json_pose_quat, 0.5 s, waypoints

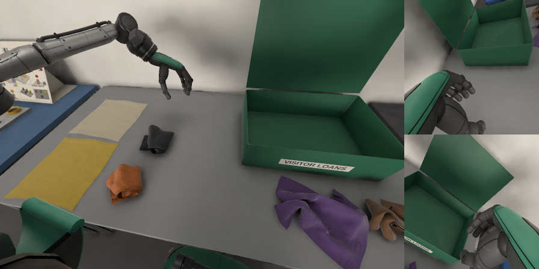R 444 -301 370, 9 1 -100, 98 16 9, 32, tips 15 23 124, 21 70 126, 4 70 125, -12 71 122, -27 73 109. L 546 268 187, -24 -16 -96, -66 75 4, 52, tips 15 -14 124, 21 -80 125, 4 -81 125, -13 -81 122, -28 -83 109. Base. Head 19 40. Camera 141 28 479, 63 25 -74, 32 -95 -5
{"right": {"position": [0.444, -0.301, 0.370], "rotation": [0.031, 0.649, 0.759, 0.035], "gripper": 0.032, "thumb": [0.015, 0.023, 0.124], "index": [0.021, 0.070, 0.126], "middle": [0.004, 0.070, 0.125], "ring": [-0.012, 0.071, 0.122], "little": [-0.027, 0.073, 0.109]}, "left": {"position": [0.546, 0.268, 0.187], "rotation": [0.142, 0.353, -0.924, 0.031], "gripper": 0.052, "thumb": [0.015, -0.014, 0.124], "index": [0.021, -0.080, 0.125], "middle": [0.004, -0.081, 0.125], "ring": [-0.013, -0.081, 0.122], "little": [-0.028, -0.083, 0.109]}, "base": [0.000, 0.000, 0.000], "head": [0.331, 0.700]}

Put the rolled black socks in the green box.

{"right": {"gripper": 0.031, "index": [0.021, 0.069, 0.126]}, "left": {"position": [0.480, 0.297, 0.116], "rotation": [0.049, 0.185, -0.973, -0.129], "gripper": 0.056, "thumb": [0.015, -0.011, 0.124], "index": [0.021, -0.083, 0.125], "middle": [0.004, -0.083, 0.125], "ring": [-0.013, -0.083, 0.122], "little": [-0.027, -0.086, 0.109]}}
